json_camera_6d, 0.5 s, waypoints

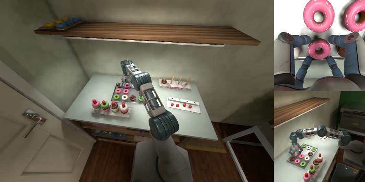R -103 -60 960, -4 60 80, -64 -63 44, 65, tips 0 -42 157, 42 0 157, 0 42 157, -43 0 157. Base. Camera 707, 0 -66 -75
{"arm": {"position": [-0.103, -0.060, 0.960], "rotation": [-0.766, 0.496, -0.409, -0.642, -0.626, 0.442], "gripper": 0.065, "thumb": [0.000, -0.042, 0.157], "index": [0.042, 0.000, 0.157], "middle": [0.000, 0.042, 0.157], "ring": [-0.043, 0.000, 0.157]}, "base": [0.000, 0.000, 0.000]}

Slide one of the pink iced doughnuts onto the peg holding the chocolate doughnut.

{"arm": {"position": [-0.103, -0.057, 0.962], "rotation": [-0.766, 0.496, -0.409, -0.642, -0.627, 0.441], "gripper": 0.039, "thumb": [0.000, -0.031, 0.156], "index": [0.029, 0.000, 0.155], "middle": [0.000, 0.030, 0.155], "ring": [-0.029, 0.000, 0.155]}, "base": [0.000, 0.000, 0.000]}
